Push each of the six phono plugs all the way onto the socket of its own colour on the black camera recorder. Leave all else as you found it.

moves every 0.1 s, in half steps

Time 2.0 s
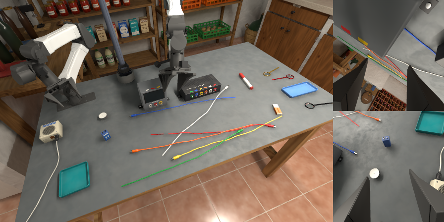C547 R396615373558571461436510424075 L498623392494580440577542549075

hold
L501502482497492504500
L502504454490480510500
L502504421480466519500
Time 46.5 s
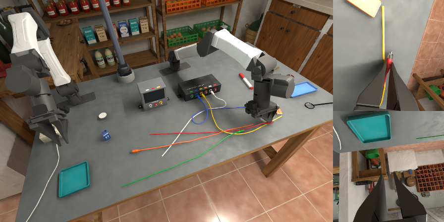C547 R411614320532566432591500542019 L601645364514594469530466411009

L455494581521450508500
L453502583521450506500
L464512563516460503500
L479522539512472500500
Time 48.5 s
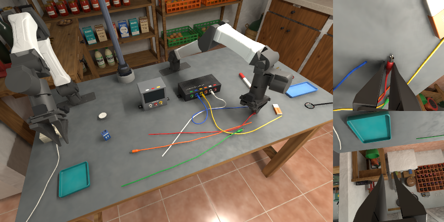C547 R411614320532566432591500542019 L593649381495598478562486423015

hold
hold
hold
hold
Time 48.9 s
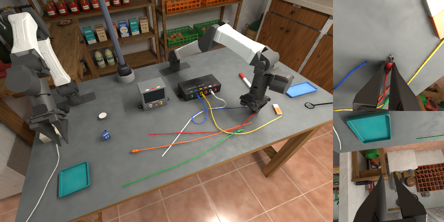C547 R411614320532566432591500542019 L593649381495598479562486423015

hold
hold
hold
hold
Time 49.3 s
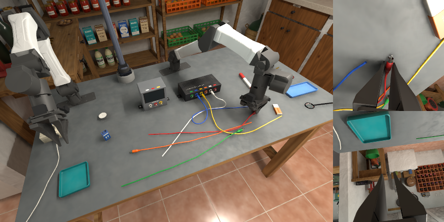C547 R411614320532566432591500542019 L593649381495598479562486423015

hold
hold
hold
hold
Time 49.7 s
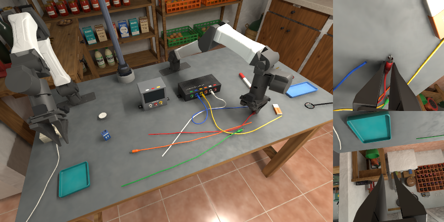C547 R411614320532566432591500542019 L593649381495598479562486423015

hold
hold
hold
hold
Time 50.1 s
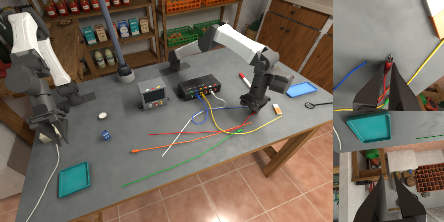C547 R411614320532566432591500542019 L593649381495598479562486423015

hold
hold
hold
hold
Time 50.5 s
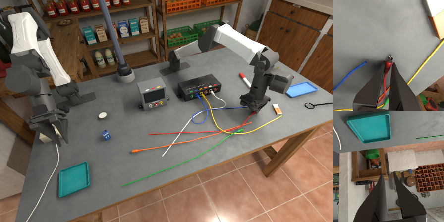C547 R411614320532566432591500542019 L593649381495598479562486423015

hold
hold
hold
L500504500
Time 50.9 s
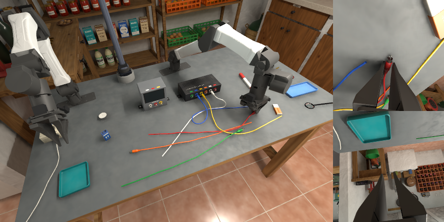C547 R411614320532566432591500542019 L593649381495598479562486423015

L500506500500500502485
L498504500
hold
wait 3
L498484500496492497500
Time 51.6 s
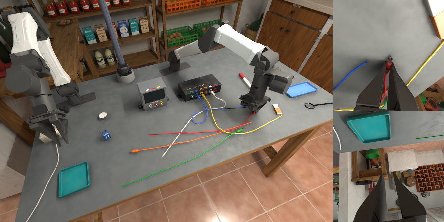C547 R411614320532566432591500542019 L593649381495598479562486423010

L498464500491484494500
L495446503482472489500
L491440505471464483500
L480438511461458481500
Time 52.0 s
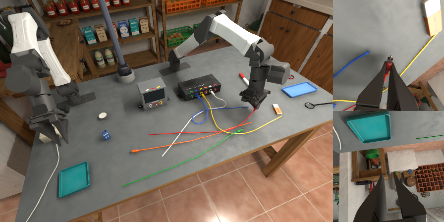C547 R411614320532566432591500542019 L592641381506594468572474436010

L467440516454454484500
L445450525453450492500
L425466531457448502500
L410484539472446519500
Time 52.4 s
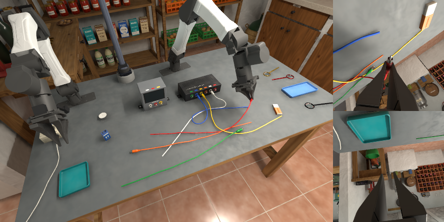C547 R411614320532566432591500542019 L583631385525580446585455472010

L407498542490448535500
L415512544508452544500
L426520542522454547500
L442530540530456546500
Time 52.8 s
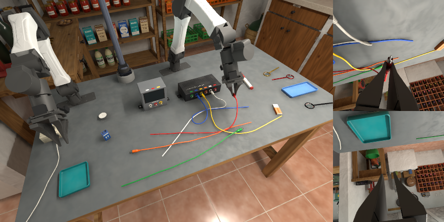C547 R411614320532566432591500542019 L567632393520587456598478502010

L457540537535456543500
L465544534534458537500
L474540534531460530500
L480530535522468522500
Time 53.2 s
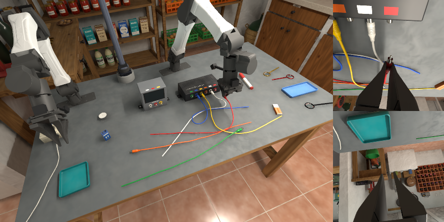C547 R411614320532566432591500543019 L560640400506598480596500527010

L484518536516476513500
L488508532509484506500
L489506528504490503500
L493502519
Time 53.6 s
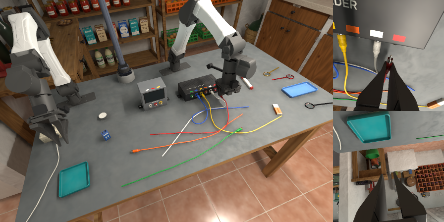C547 R411614320532566432591500543019 L557643405502599487592504539010

L496500509
hold
hold
L498500510
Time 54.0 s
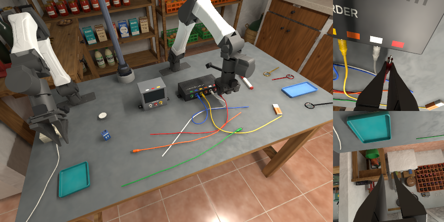C547 R411614320532566432591500542019 L557643407502599487592504539010

L495502517
L495502515
hold
hold
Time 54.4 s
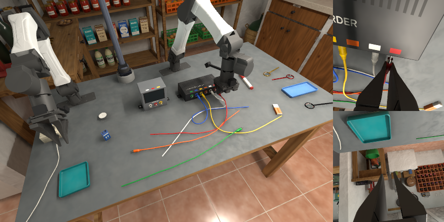C547 R411614320532566432591500542019 L556643409502599487592504539010

hold
L499500506
L496500511502500500500
L487498528509500506500
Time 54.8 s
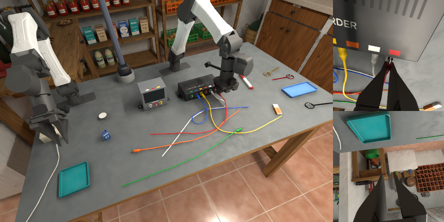C547 R411614320532566432591500542019 L556643410502599487592503540010

L478498543517500509500
L477498541517500509500
hold
hold
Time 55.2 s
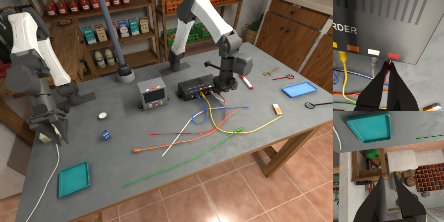C547 R411614320532566432591500542019 L555643411501599489592503540010

L462492566528500515500
L443486604543502522500
L419474646561502531500
L400460683580500541500
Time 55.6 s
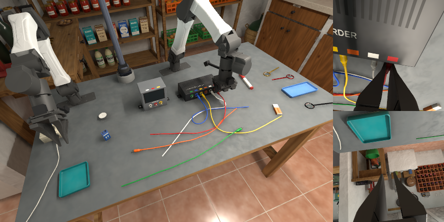C547 R411614320532566432591500542019 L554643413501599490592503539010

L398456687584500543500
L404456672578500542500
L426468629558500531500
L453484579537500519500
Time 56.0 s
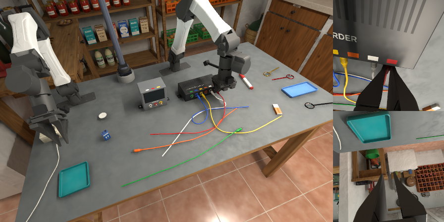C547 R411614320532566432591500543019 L554643415501600490592503539010

L483494529515500509500
L506500489494500499500
L512500480491500496500
hold
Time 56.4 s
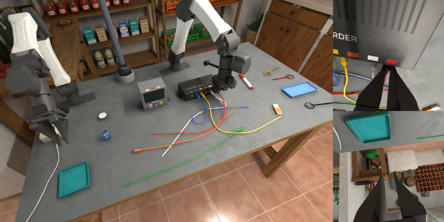C547 R411614320532566432591500542019 L554643413501599487592504539010

hold
L505500493496498497500
L502500500500498498511
L502502500
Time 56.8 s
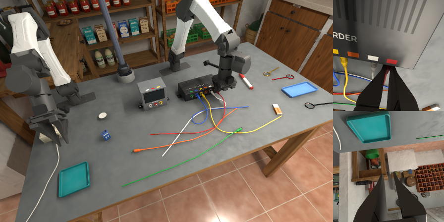C547 R411614320532566432591500542019 L554643413501599487592504539010

L502502500500500500500
hold
hold
hold
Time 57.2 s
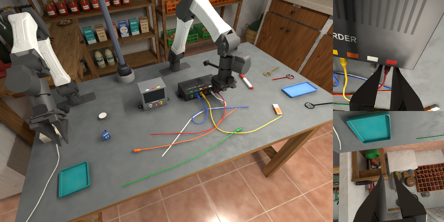C547 R411614320532566432591500542019 L554643413501599487592504539021

L506478491496506497500
L510458479493512495500
L513448470482522489500
L515450460473534481500
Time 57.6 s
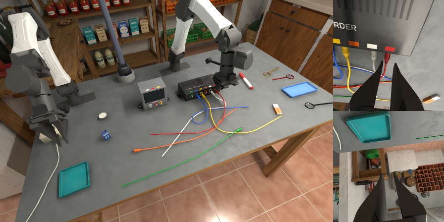C547 R411614320532566432591500543019 L556637410504598482595502532021

L519454440463546471500
L525460419456554462500
L528468401455562457500
L530474390461568455500
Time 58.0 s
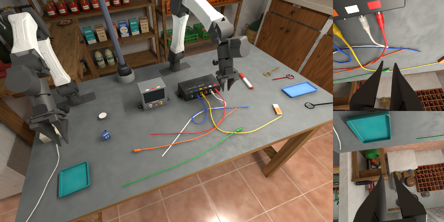C547 R411614320532566432591500542019 L560630396514588454599484500021

L530482379474572461500
L529492373493574468500
L528512375515576484500
L529532385531572497500
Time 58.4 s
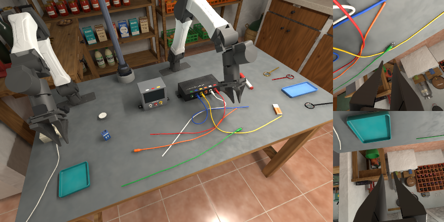C547 R411614320532566432591500543019 L566628372505581442583464457021

L521556418535562508500
L513572451532550512500
L501570474523538510500
L495558481511526508500
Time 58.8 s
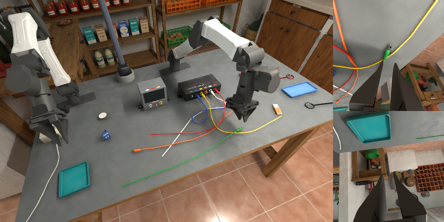C547 R411614320532566432591500542019 L570638360485590460565478428021

L496536489505514505500
hold
L500504498500502500500
hold
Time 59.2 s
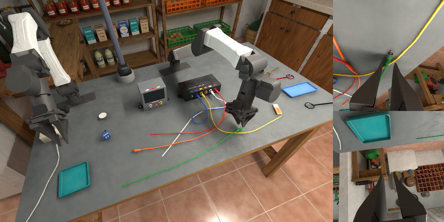C547 R411614320532566432591500542019 L569643359480591464559483422021

hold
L495508493498500500500
L492516488498498500500
L492518488
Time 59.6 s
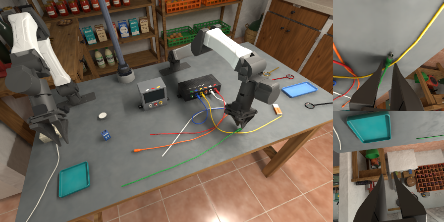C547 R411614320532566432591500542019 L569645358480591464560482422021

L495514491
L497508493
L498506498
hold
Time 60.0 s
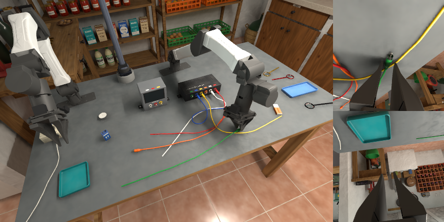C547 R411614320532566432591500542019 L568647356480591463560482422021

hold
L502502502502498500494
L504504503
L500506500
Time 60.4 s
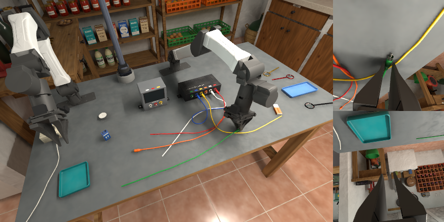C547 R411614320532566432591500542019 L568647357480591464560482422015

L498506500
L500506500
hold
hold
L502504500
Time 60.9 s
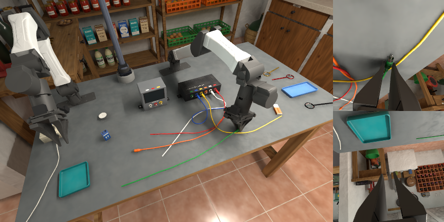C547 R411614320532566432591500542019 L568648357480591464560482422015

L502506500500498498485
hold
hold
hold
L502502498500500500500
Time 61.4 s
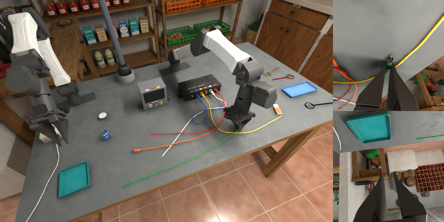C547 R411614320532566432591500542019 L568648357481591464561482423010

hold
hold
hold
L498480502496492497500
